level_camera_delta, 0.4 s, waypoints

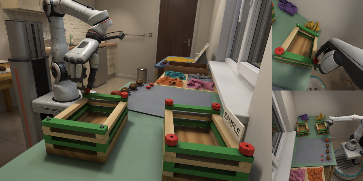R -193 214 649, 0 100 -1, -45 0 -89, 14, tips 15 43 176, 29 93 178, 9 63 99, -14 59 88, -31 58 79. Base. Camera 347, 1 32 95, 100 -4 0

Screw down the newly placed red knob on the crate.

R500500500500500500486t493516499i509485498m500500499r500500500l501500499 B500500500
